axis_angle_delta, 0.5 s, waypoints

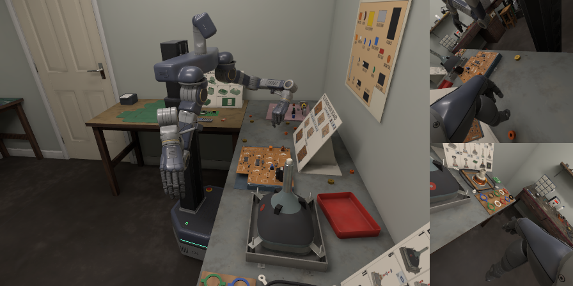R 201 -601 919, 0 0 -100, 50 -86 0, 96, tips 15 -12 123, 21 106 124, 4 106 125, -13 107 122, -28 104 102. L 389 230 817, 0 0 -100, 35 94 0, 17, tips 15 -24 125, 15 -69 125, 7 -43 74, -10 -40 66, -21 -40 59. Base. Camera 607 -1210 1443, -36 81 -46, 93 37 -6

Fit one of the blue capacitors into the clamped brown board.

right position: 0.0 0.0 0.0; rotation: -0.88 0.46 -0.08 0.1
left position: -0.6 12.4 -0.1; rotation: 0.00 0.01 1.00 30.5; gripper: 1.7; thumb: 0.0 0.0 0.0; index: 0.0 0.0 0.0; middle: 0.0 0.0 0.0; ring: 0.0 0.0 -0.1; little: -0.1 0.0 -0.1
base: 0.0 0.0 0.0
